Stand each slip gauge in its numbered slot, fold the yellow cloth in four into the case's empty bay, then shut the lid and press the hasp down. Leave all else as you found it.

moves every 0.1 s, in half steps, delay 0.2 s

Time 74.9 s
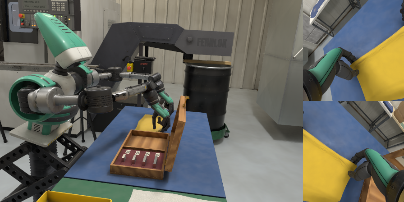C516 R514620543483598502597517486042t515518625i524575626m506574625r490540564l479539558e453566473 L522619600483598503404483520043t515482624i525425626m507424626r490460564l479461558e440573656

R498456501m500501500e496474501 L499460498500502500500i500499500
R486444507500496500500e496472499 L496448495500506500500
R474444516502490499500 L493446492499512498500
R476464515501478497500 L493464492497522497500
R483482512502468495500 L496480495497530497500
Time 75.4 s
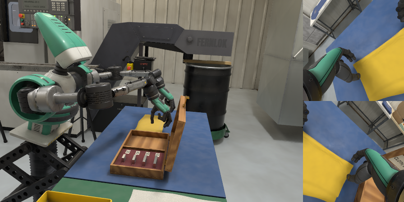C516 R512610545483599502598517488050t515514624i523580626m507580625r490540566l479539560e452561472 L522610599483599504404483523050t515486625i524421625m506421625r490460566l479461559e440571656

R485494512502464495500 L496492495497534497500
R483496512502462495500 L496492495494536496500
R478494514502462495500 L494492496494536496500
R472494517503464497500e493500479 L494494494497536497500
R470494517503464497500 L495494493497534497500
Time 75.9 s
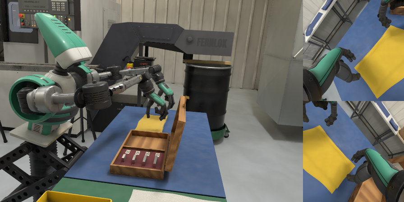C516 R507606548487599499597513519050t515514624i523580626m507580625r490540566l479539560e451562467 L520605598488599504415488551050t515486625i524421625m506421625r490460566l479461559e439572657

R473494518504464494500 L495494493496534495500
R473496518502462495500 L494496494496536495500
R473494518503462497500 L495496493495536498500
R473494518503464497500 L495496491495536498500
R476494515502464495500 L492496490497534497500
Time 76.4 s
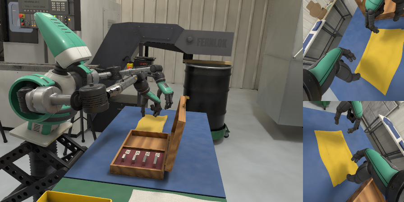C516 R500605553493600498585507552050t515514624i523580626m507580625r490540566l479539560e449564463 L519604596494600504437493577050t515486625i524421625m506421625r490460566l479461559e439573657

R478494514504464494500 L492496490497534497500
R481496513505464496500 L494496489496536495500e512498491
R484498514503462497500 L496498489496536495500e510498492
R485498518502462495500 L495500487497534497500
R481498530503464497500e505508515 L493502475497536499500
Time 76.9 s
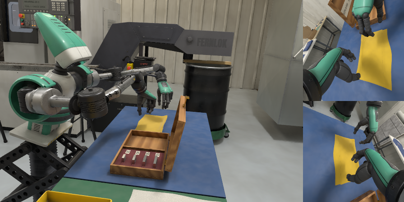C516 R494604557498600499562502578050t515514624i523580626m507580625r490540566l479539560e449568461 L518603593499600502466498594050t515486625i524421625m506421625r490460566l479461559e442573655

R480502544502464499500e512506532 L490502461498536501500
R487506558500464500500 L489504451500534500500
R497512563500466500500 L489510446500532500500
R503510556502470499500 L493508451500528500500
R505508543502476499500 L493508462500522500500
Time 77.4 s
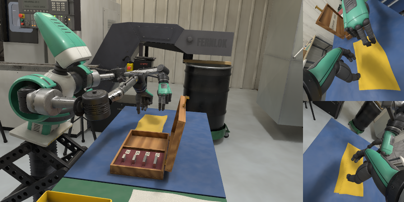C516 R490604569500600500532501595050t515514624i523580626m507580625r490540566l479539560e453571471 L515604583500600500499500600050t515486625i524421625m506421625r490460566l479461559e450574648

R504504528500484500500 L495504474500514500500
R502502516500490500500 L496502482498508501500
R501500508 L497500492498504501500
L499500498500502500500
hold
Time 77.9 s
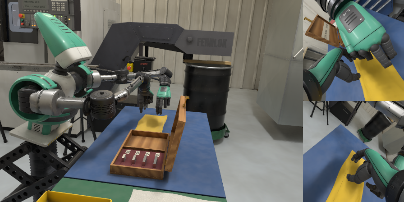C516 R491606578500600500515500599050t515514624i523580626m507580625r490540566l479539560e454573480 L514606575500600500515500599050t515486625i524421625m506421625r490460566l479461559e453575643

hold
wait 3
L499498503
hold
hold
hold
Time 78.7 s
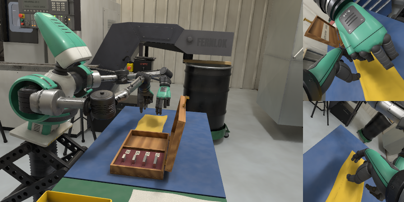C516 R491606578500600500515500599050t515514624i523580626m507580625r490540566l479539560e454573480 L514605576500600500515500599050t515486625i524421625m506421625r490460566l479461559e453575643

R499522498500498500500 L506522498500498500500
R499544496500496500500 L511544496
R499550496e499520492 L511552496500498500500
R499544498499498498500 L509546497500498500500e498508501
R498538501 L506538498e498504501
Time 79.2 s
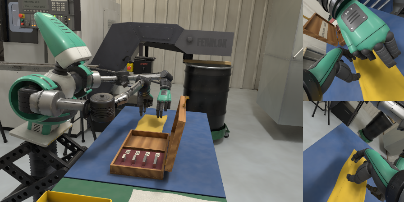C516 R491614577500600500513500599050t515514624i523580626m507580625r490540566l479539560e454577479 L516613575500600500514500599050t515486625i524421625m506421625r490460566l479461559e454578643

R498532501 L502530499e498510501
R497528499 L500530500
R499526498 L500526500
R500514500 L500514500
L499514503502500499500
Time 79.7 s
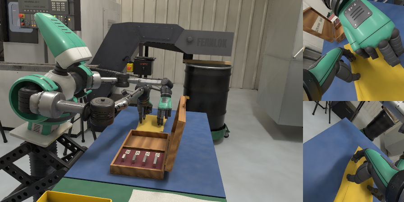C516 R491622577501600500513500599050t515514624i523579625m507579625r490540566l479539560e454581478 L517621574500600500513500599050t515486625i524421625m506421625r490460566l479461559e454580643

L501514502
Ri501500500 Lm500499501
Rt500503500i501497500m500498500 L501512502t500497500i500502501m500502501
Rt500505500i500495500m500495500 L501510502t500495500i500505501m500504501
Ri500495500 L501506502i500505500m500505500
Rt500505500i500495500m500495500 Lt500495500i500506500m500505500
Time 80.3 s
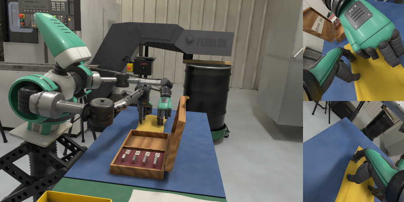C516 R491622577501600500513500599048t515515624i524578625m507578625r490540566l479539560e454581478 L517621574501600500513500599047t515485625i524422626m506423625r490460566l479461559e454580643

Rt500504500i500495500m500496500 Lt500495500i500506500m500505500
R500504500t500504500i500495500m500496500 Lt500495500i500506500m500505500
Rt500504500i500495500m500496500 Lt500495500i500506500m500505500
Rt500504500i500495500m500496500 Lt500495500i500506500m500505500
Rt500504500i500495500m500496500 Lt500494500i500506500m500505500
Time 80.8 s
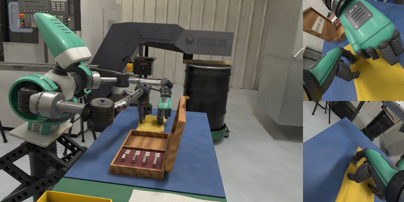C516 R491622577501600500513500599036t515520624i524571625m507571625r490540566l479539560e454581478 L517621574500600500513500599033t515478625i524430626m506430625r490460566l479461559e454580643

Rt500505500i500495500m500496500 Lt500494500i500506500m500505500
Rt500505500i500495500m500496500 Lt500494500i500506500m500505500
Rt500505500i500495500m500496500 Lt500494500i500506500m500505500
Rt500505500i500495500m500496500 Lt500494500i500506500m500505500
Rt500505500i500495500m500496500 Lt500494500i500506500m500505500
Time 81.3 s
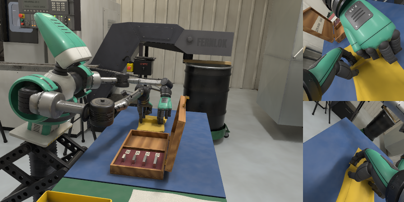C516 R491622577501600500513500599024t515526624i524564625m507565625r490540566l479539560e454581478 L517621574500600500513500599017t515470625i524439626m506438625r490460566l479461559e454580643

Rt501505500i500495500m500496500 Lt500494500i500506500m500505500
Rt501505500i500495500m500496500 Lt500493500i500506500m500505500
Rt500505500i500495500m500496500 Lt500493500i500506500m500505500
Rt500505500i500495500m500495500 Lt500492499i500507499m500506500
R502504499t500505500i500495500m500495500 L501506502t500492499i500507498m500506499
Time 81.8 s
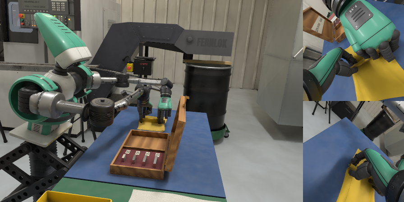C516 R491622577501600500513500599010t515532625i524556625m507558625r490540566l479539560e454581478 L517621574501600500513500599003t515463626i524447626m507444626r490460566l479461559e454580643

R502498499t500506500i500495500m500495500 L501500502t500494498i499504499m499503499
R500488500t500506500i500495499m500495500 L501490504t501486496i498506498m499505497r500500499
R501472502t500506500i500495499m500495500 L501474502t501480494i496509497m499508496r500500497l501500498
R500456500t500508500m500495500 L500458500t502476492i496511496m499510495
R497448499t501509499m499495500 L500448500r500500497l501499497
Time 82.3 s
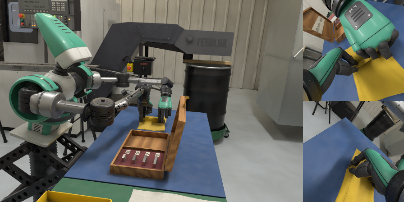C516 R491620577501600500513500599000t514537625i524550626m507552626r490540566l479539560e454579478 L517618575500600500513500599000t515463626i525449626m506447626r490460565l479461559e454579643

R498448501t501509497i498496499m499496498 L500448500r500500497
R498460501t502518494i497492497m499490496r500501498l500500498 L500458500r500500497l501500497
R500472500t503524492i496490496m499488494r500500497l501500497e501482502 L500472500r500500497l500500498
R500486500t503525492e500486500 L499486498r500500497l500500498
Ri497491496r500500497l501501497 L499494498l500500498
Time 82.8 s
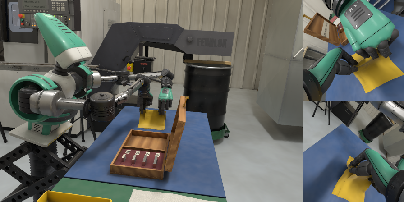C516 R491608577501600500513500599000t514537626i524548625m508550627r490540564l479539558e454574479 L517607575500600500513500599000t515463626i524449626m506447626r490460561l479461555e455576642

Rr500500497 Lr500499497l500499498
Rl500500498 Ll500499498
Rr500500497l500500498
Ri497491496 Lt502478492i497511496m500508496
R500498500t501512496i499501500m498499497r499500500l500501500 L500498500t501489496i499501499m500499498r500500501l500500501
R500496500t501490500i501520503m498518500r499500503l500499503 Lt501511499i501481502m501482500r500501504l501501505
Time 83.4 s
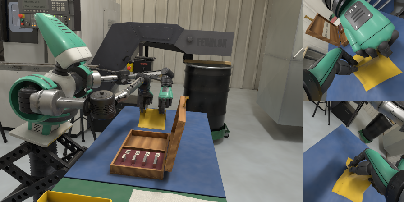C516 R491607577501600500513500599000t514538626i525548625m509550627r491540559l479540554e454573479 L517606575500600500513500599000t515463626i525449626m506447626r490459557l479460552e455575642

Rt501474498i500529501m500530499r500499504l500499503 Lt500525499i500472501m500474500r500501508l500501504
Rt501471499i501532500m499525499 Lt500530499i501469499m500477500
Rt500479498i498518498m499518498r500500502l500500502 Lt500520499i499482498m500484500r499499504l500500502
Ri498508498r500500502 L500498500t500508499i499491497r500500502
Rm499504500l500500502 Lt500501500r500500501l500500502
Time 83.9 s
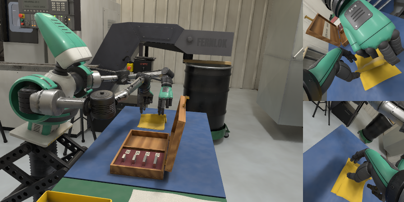C516 R491607577501600500513500599053t515513625i525582626m507580625r490539563l479539557e454573479 L517606575500600500513500599054t515489625i525419627m506420625r490460565l478461556e455575641

Ri500501500r500500502 Lr500500501l500500502
Rr500501501
Rr500501501
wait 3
R497502499 L500502500
R497520499 L500520500500498500500e497500503
R500540500 L499542498
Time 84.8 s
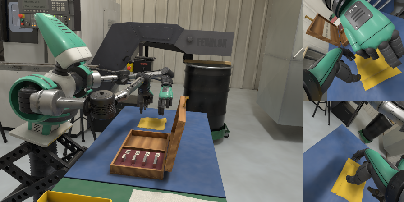C516 R491607577501600500513500599059t515510624i524583626m506584625r490540566l478539559e454573479 L517606575500600500513500599058t515490625i524417625m507417626r490460566l478461559e455575641

R500552500501498502500 L499552498
R500554500 L500554500
R500542500 L500540500
R498528501 L499528498
R497520499 L498520501
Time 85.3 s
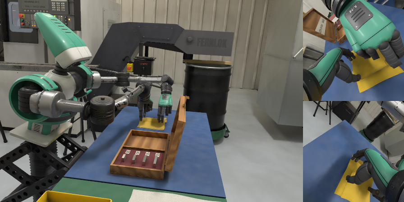C516 R491620577500600500512500599059t515510624i524583626m506584625r490540566l478539559e454580479 L518618574500600500512500599058t515490625i524417625m507417626r490460566l478461559e454579642

R497516499 L498518501
R500510500 L500510500
hold
hold
Rt500504501i500497500m500498501 Lt501497500i500504501m500503500
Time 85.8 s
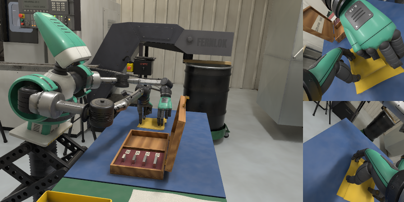C516 R491622577500600501512499599059t515510624i524583625m506583625r490540566l478539559e454581478 L517621574501600501512499599058t514490625i524417625m507417626r490460566l478461559e454580642

R500506500t500506501i500495500m500495501 L501506502t501495500i500506501m500505500
Lm500505500
Rt500504500i500495500m500495500 Li500505500m500505500
R501506497t500504500i500495500m500495500 L500506500498500501500t501495500i500506500m500505500
Rt500504499i500495500m500495500 Li500506500m500506500
Rt500504500i500495500 Lt501495500i500507500m500506500
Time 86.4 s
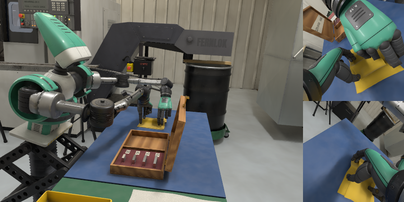C516 R491622578500600501512499599048t515515625i524578625m506579625r490540566l478539559e454581478 L517621575501600501512499599051t514488624i524423626m507423626r490460566l478461559e454580642

Rt500504500i500495500m500496501 Lt501495500i500507500m500506500
Rt500504500i500495500m500496500 Lt501495500i500507500m500506500
Rt500505500i500495500m500496500 Lt501495500i500507500m500506500
Rt500505500i500495500m500495500 Lt501494500i500508499m500506500
Rt500505500i500495500 Li500508499m500506500
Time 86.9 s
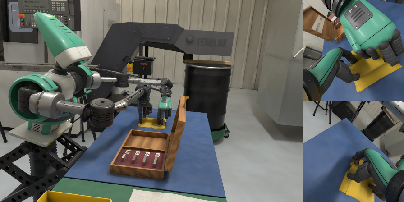C516 R491622577500600501512499599036t515521625i524571625m506572625r490540566l478539559e454581478 L517621574501600500512500599038t514485624i524433626m507432626r490460566l478461559e454580642

Rt500505500i500495500m500496501 Lt501494500i499507500m500506500
Rt500505500i500495500m500496501 Lt501494500i499505500m500506500
Rt500505500i500495500m500496501 Lt501493500i500505500m500506500
Rt500505500i500494500m500495500 Lt501493500i500506500m500506500
Rt500505500i500495500m500495500 L502506499t500493500i500506500m500506500
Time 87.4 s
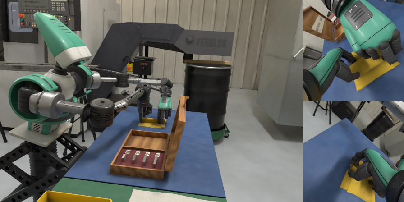C516 R491622577500600501512499599022t515528625i524564626m506566625r490540566l478539559e454581478 L517621574501600500512499599024t514481624i523443626m507441626r490460566l478461559e454580642

Rt500505500i500494500m500495500 Lt500492499i500506499m500506499
Rt500506500i500494500m500496501 Lt500492499i500507498m500507499
Rt500506500i500494500m500496501 Lt500492500m500506500
Rt500506499i500494499m500495500 Lt501495499i499501499m499502499
R499504498t500507499i500494499m500495500 L500504500t501487498i498504499m499504498r500500498l501500499
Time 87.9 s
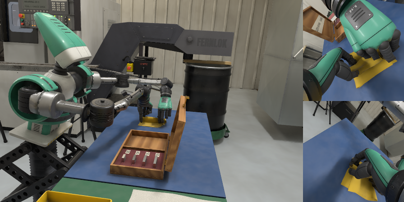C516 R491622577500600501512499599007t515535625i524555626m506558625r490540566l478539559e454581478 L517621574501600500512500599010t514475624i524451625m507450626r490460566l478461559e454580642

R499498498t500507499i500494499m500495500 L500500500t502481495i497508497m499508495r500500497l501500497
R501490497t500502499m500497500 L502490499t502480495i497509497
R500474500t500507498i499497499m500497498 L502474499m499508496r500500497
R500458500t501514496i498495498m500494497r500500498l501500499 L500458500i497508496r500500497l500500498e504480499
R498448501t502520493i497493497m500492495r500500497l501500497e503470501 L498448501t502482495i498508497l500500498e504476499
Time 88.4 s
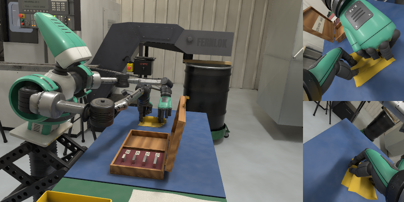C516 R491621577500600500512500599001t515536625i525550626m506555626r490540566l478539559e454580478 L518619574500600500512500599003t515470624i524452625m507452625r490460563l479460556e454580642

R498448501t502521493i497492497m499491496e501468502 L500448500m498508497r500500497l500499498e505480496
R500456500r500500497 L499456498m498508496l500499498e504484494
R500470500m499491496r500500497l500500498 L500470500t502482495m498509496r500499497l500499498
Rl500501498 L500486500t502481495l500499498
R500498500r500500497l501501498 Lr500499498l500499498
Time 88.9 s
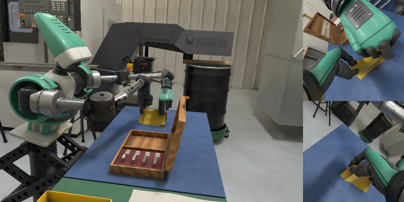C516 R491608577500600500512500599000t514539625i524551626m506555626r490540562l479539556e454573479 L517606574501600500512500599003t515470624i524453625m507453625r490460559l479459553e455575642

Rl500501498 Lr500499498
Rr500501497l500501498
Rl500500498 Lr499499499
Rl500501498 Lr499498499
Rr499501499
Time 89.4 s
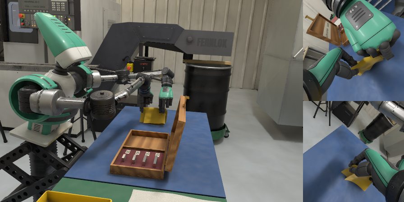C516 R491607577500600500512500599000t514539625i524551626m506555626r491541558l479541553e454573479 L517606574500600500512500599003t515470625i524453625m506453626r490459556l478458551e455575641

hold
Rr499501499
Rr500501499
hold
Rr500501499
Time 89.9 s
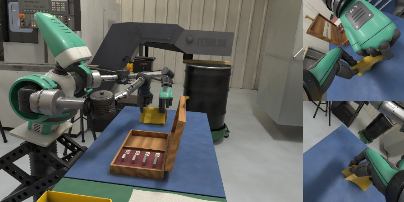C516 R491607577500600500512500599000t514539625i524551626m506555626r490542557l478542551e454573479 L517606574500600500512500599003t515470625i524453625m506453626r490457556l478458551e455575641

Lt502481494
R500498500t502511496i499499499m500498498r500500501l500500501 Lt501488497i499500500m500500498r500501501l500500501
Rt501489500i501518502m500516501r500497503l500499503 L500498500t500505500i501481503m501480501r500502504l500501503
R498496501t501471500i501532501m500528500r500498506l501498507 Lt500521500i502463502m500467501r500501506l500501505
Rt500466500i501529500 Lt500526499i500467500m499466499r500502508l501502507
Rt500476499i499517498m500519499r500500503 Lt500519499i499477498
Ri499509498r500500502l500499502 L500498500t500508499i498490498m500490498l501501503
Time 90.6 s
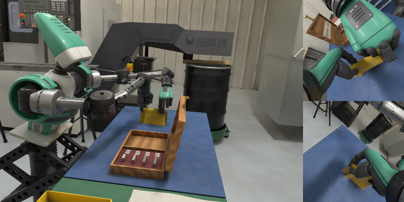C516 R491607577500600500512500599036t515523626i525573628m507574626r490540560l479540556e454573479 L518606574500600500512500599037t515481625i526428628m507428627r490459561l478459555e455575641

Rr500500502l500500502 Lm500496500r500500502
Rr500500502 Ll500500501
Rr500500502l500500501
Ri500501500r500500502
hold
